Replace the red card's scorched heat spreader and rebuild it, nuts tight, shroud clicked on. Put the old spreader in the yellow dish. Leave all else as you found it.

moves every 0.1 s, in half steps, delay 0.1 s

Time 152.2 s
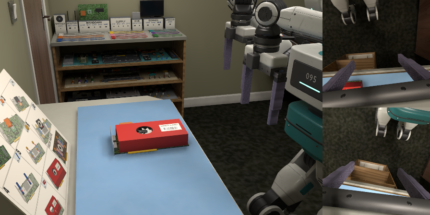C524 R566594531500600500529500404128e581540603 L567597457500600500529500404128e625543411

hold
R500496500 L500496500
R500484500e500484500 L500484500e500484500
R500468500e500466500 L500468500e500466500
R500454500e500456500 L500456500e500456500
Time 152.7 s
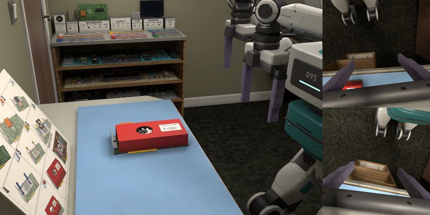C524 R566590531500600500529500404128e581537603 L567593457500600500529500404128e625539411

R500448500e501454497 L500448500e501456502
R500452500e501458497 L500452500e501458502
R500460500e500462500 L500460500e500460500
R500462500e500462500 L500462500e500460500
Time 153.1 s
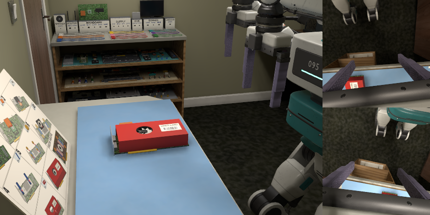C524 R566580531500600500529500404128e581527603 L567582457500600500529500404128e625529412

R500462500e500460500 L500460500e500460500
R500462500e500460500 L500460500e500460500
R500462500e500460500 L500462500e499462498
R500470500e499462503 L500470500e499464496
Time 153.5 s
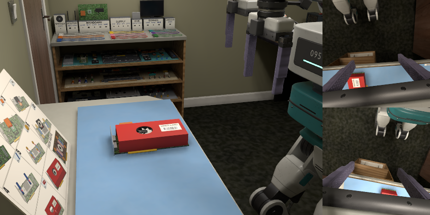C524 R566571531500600500529500404128e581518603 L567573457500600500529500404128e625521412

R500484500e499474503 L500484500e500474496
L500496500
hold
R500498500
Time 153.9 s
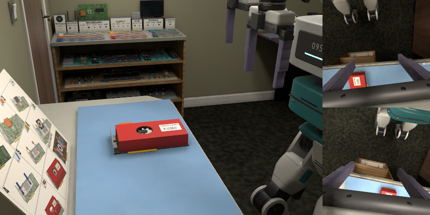C524 R566569531500600500529500404128e581515603 L567571457500600500529500404128e625517411

hold
hold
B503500505
B511500518
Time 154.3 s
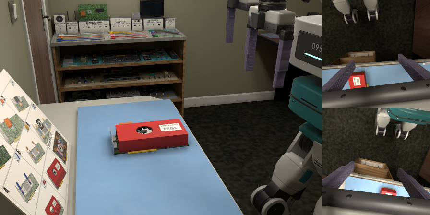C524 R566569530500600500529500404128e580515603 L567571456500600500530500404128e625517411

B522501535
R496502495 B531501550
L498502494 B537502560
B540502564
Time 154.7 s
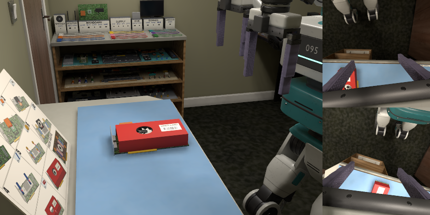C524 R553569512500600500542500409128e557515586 L565571440500600500543500410128e629517403

B539502563
B535502557
B528502545
B518501530
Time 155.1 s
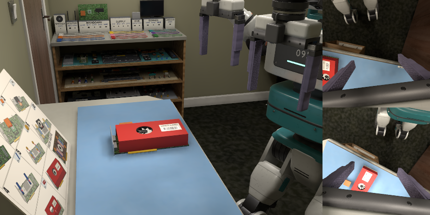C524 R541569488500600500558500418128e532515561 L565571418500600500558500418128e635518393

B507500513
R502498506 L500498506 B502500497
B502500485
R498500501 B505500475
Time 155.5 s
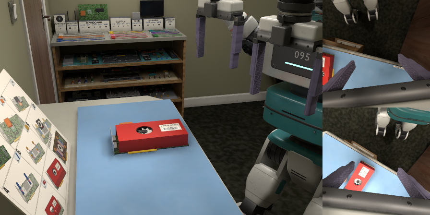C524 R540569487500600500558500418128e530515560 L564571417500600500558500419128e633517392

B508500466
R498500501 B511499457
R499500503 L498500501 B513499449
B515499441
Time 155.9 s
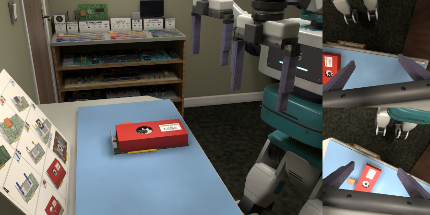C524 R534569496500600500547500412128e534515570 L549571424500600500547500412128e615517391

B516499434
B517499429
B518499426
B518499423
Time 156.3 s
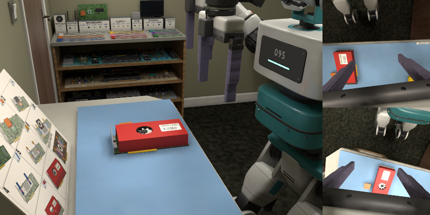C524 R528569514500600500527500404128e544515586 L527571440500600500527500404128e584517393

B518499422
L501500502 B518499422
B518499424
B517499427
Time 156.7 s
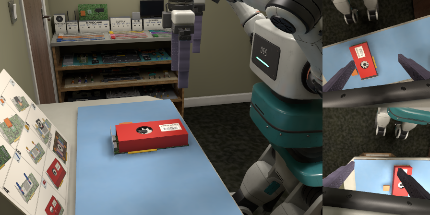C524 R527569534500600500503500400128e559515600 L508571463500600500503500400128e552517404

B516499432
B515499438
B513499445
B511499453
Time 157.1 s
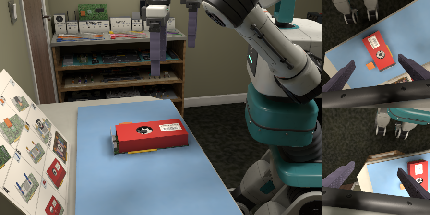C524 R529569551500600500484500401128e574515609 L496571484500600500484500401128e528517418

B509500462
B507500471
B505500481
R499500498 L501498497 B502500492
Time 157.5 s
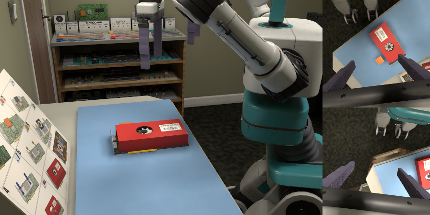C524 R531569558500600500474500403128e581515613 L493571495500600500475500403128e518517426

hold
hold
L499500498
hold
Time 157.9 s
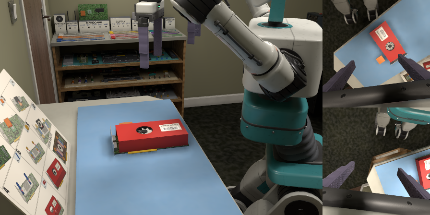C524 R531569558500600500474500403128e581515612 L493571495500600500475500403128e518517426

hold
hold
L499512492500496500500
L499526481500490500500
L497544465500484500500
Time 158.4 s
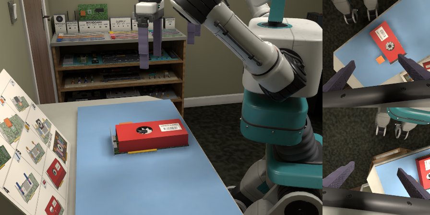C524 R531569558500600500474500403128e581515612 L492573494500600500477500403128e518519423

L495558453500478500500
L495568446500474500500
L495572442500472500500e509526445
L495574442500472500500e511528444
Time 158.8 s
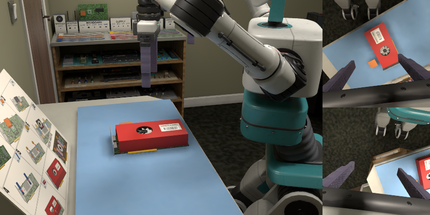C524 R531569558500600500474500403128e581515612 L492586483500600500494500400128e519525411

L495574442500472500500e508534448
L495570446500472500500e507534452
L494564451500476500500e510530460
L497548463500482500500
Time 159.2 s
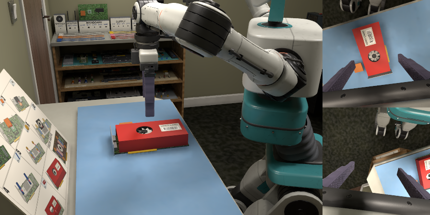C524 R531569558500600500474500403128e581515612 L490603471500600500516500401128e521532401

L499530475500488500500
L499514487
hold
hold
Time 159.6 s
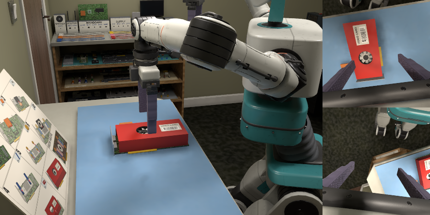C524 R531569558500600500474500403128e581515612 L490608466500600501523501403128e522534398

L504516522
L507532542
L510540550
L509536546500502500500
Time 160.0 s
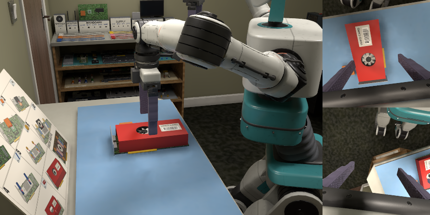C524 R531569558500600500474500403128e581515612 L491613472500600500523500403128e517534404

L506520526
L501506508
hold
hold
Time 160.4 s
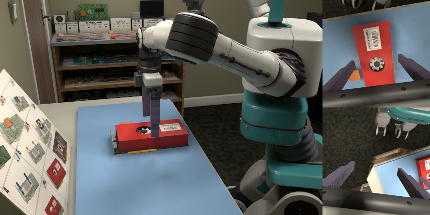C524 R531569558500600500474500403128e581515612 L492617477500600500522500402128e515534407

L503522501
L503544501e492508507
L500544500
L500532500
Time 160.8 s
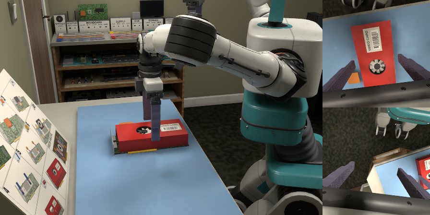C524 R531569558500600500474500403128e581515612 L492623477500600500522500402128e514536408

L501522502
L500516500500498500465
hold
L500502500500500500500
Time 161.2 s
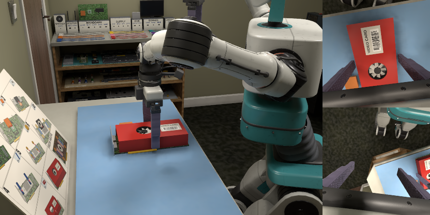C524 R531569558500600500474500403128e581515612 L492628477500600500523500403128e513537408

hold
hold
L500500500
hold
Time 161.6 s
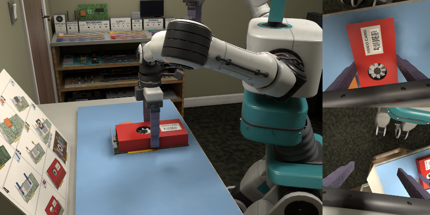C524 R531569558500600500474500403128e581515612 L492628477500600500522500403105e513537408

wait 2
L500498500
L500494500
L500492500
L500488500
L500490500
L500488500
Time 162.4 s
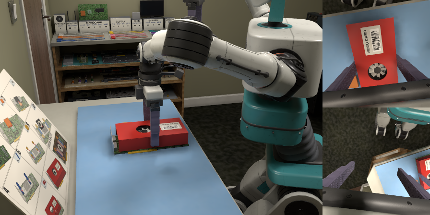C524 R531569558500600500474500403128e581515612 L492626477500600500522500403105e513537408

L500484500
L500482500
L500488500
hold
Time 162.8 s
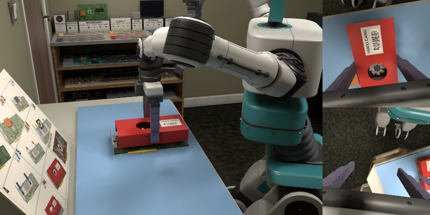C524 R531569558500600500474500403128e581515612 L492623477500600500522500403105e514536408

hold
L500492500
L500482500
L500468500
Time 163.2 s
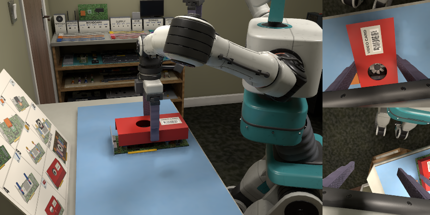C524 R531569558500600500474500403128e581515612 L492621477500600500522500403105e514535407

L499460503
L496464517
L491474533e491480533
L483486558e480480559
